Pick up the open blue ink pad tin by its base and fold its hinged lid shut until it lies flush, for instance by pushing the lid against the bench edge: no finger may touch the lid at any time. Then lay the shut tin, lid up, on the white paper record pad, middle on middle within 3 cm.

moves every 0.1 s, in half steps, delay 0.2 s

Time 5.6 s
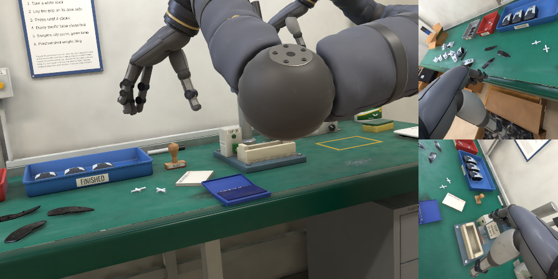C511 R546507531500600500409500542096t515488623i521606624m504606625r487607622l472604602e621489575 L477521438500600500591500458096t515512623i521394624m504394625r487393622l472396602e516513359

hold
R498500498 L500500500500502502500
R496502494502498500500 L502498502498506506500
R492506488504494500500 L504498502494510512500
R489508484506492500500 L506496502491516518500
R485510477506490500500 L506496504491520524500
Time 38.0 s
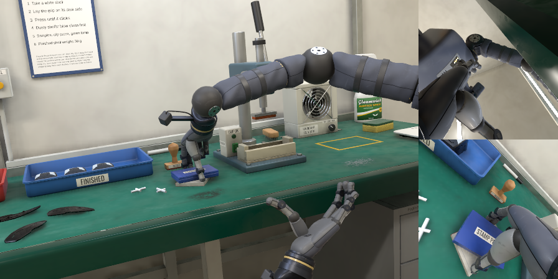C511 R482577528501600502462498593091t515492624i524598626m506597625r490541563l478539557e567515531 L541572460489406532405500468096t516536606i521370607m504369608r487370605l470377586e560609365

Rt500505501r500500499l501500499
R500502500r500500497l501500497
Rt500504501
Rt500504501i500499500r500501498
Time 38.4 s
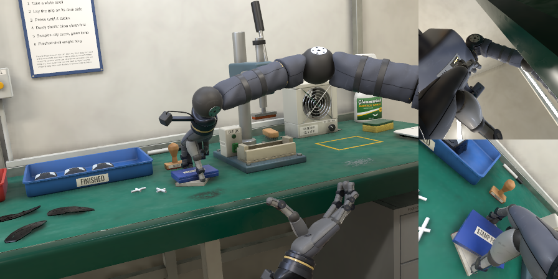C511 R482577528501600502462498593090t515493624i524598626m507598625r490540565l479539558e567515531 L541571460489406532405500468096t516536606i521370607m504369608r487370605l470377586e560609365

R500492500r500501498l500501498
R500480500
R504460498t500500499i500502499m500502500r500499504l500500504
R512444494t500494498i500507499m500507500e512464498
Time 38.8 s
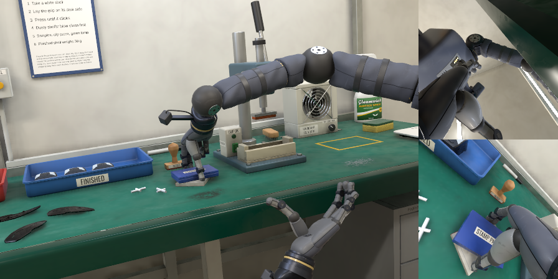C511 R482576528501600502462498593085t515496625i524597626m506597625r490541561l479540555e567515531 L541572460489406532405500468096t516536606i521370607m504369608r487370605l470377586e560609364

R526434489t500491497m500509500l500499503e522452505
R543430481t500492498i500505499
R555428474i500503499
R559432472
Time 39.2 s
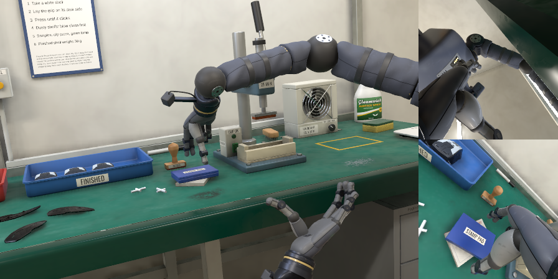C511 R486564527501600502462498593096t515490623i524603625m507605625r490540566l479539559e570508531 L541572460489406532405500468096t516536606i521370607m504369608r487370605l470377586e560609365

R547448480
R530468487
R512486492
R504496498
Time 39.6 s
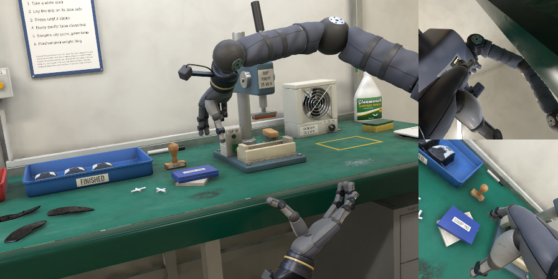C511 R497551522500600503462498593096t515487623i524606624m507606625r490540566l479539559e578498535 L541571460489406532405500468096t516536606i521370607m504369608r487370605l470377586e559609365

hold
hold
hold
hold
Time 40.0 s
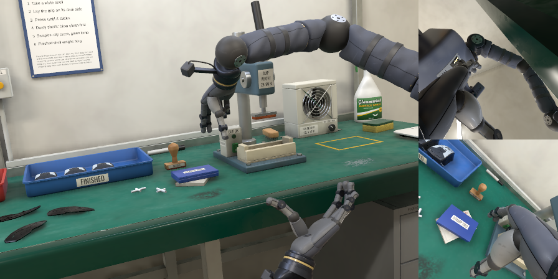C511 R498550521501600502462498593096t515487623i524606624m507606625r490540566l479539559e579496535 L541572460489406532405500468096t516536606i521370607m504369608r487370605l470377586e560609365

hold
hold
hold
hold
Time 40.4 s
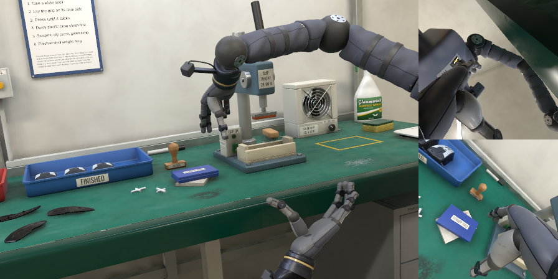C511 R498550521501600502462498593096t515487623i524606624m507606625r490540566l479539559e579496535 L541572460489406532405500468096t516536606i521370607m504369608r487370605l470377586e560609364

hold
hold
hold
hold
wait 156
done
